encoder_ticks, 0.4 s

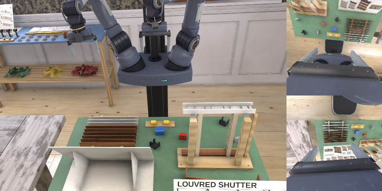R joints -31 -10 -33 100 -18 82 -7, 347 -322 465, 10 12 -99, -9 99 12, 110. L joints -41 20 0 83 -15 90 43, 376 24 497, 0 0 -100, 0 -100 0, 110. Torso joints 584. Base. Camera 1456 75 1019, -80 -9 -59, -7 100 -7
1693,1938,1667,3184,1842,2983,1972,110,1576,2278,2047,2995,1879,3075,2538,110,584,0,0,2048

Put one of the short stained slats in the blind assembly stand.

1760,2056,1687,3203,2069,2748,1853,110,1577,2278,2047,2996,1879,3073,2538,110,585,0,0,2048
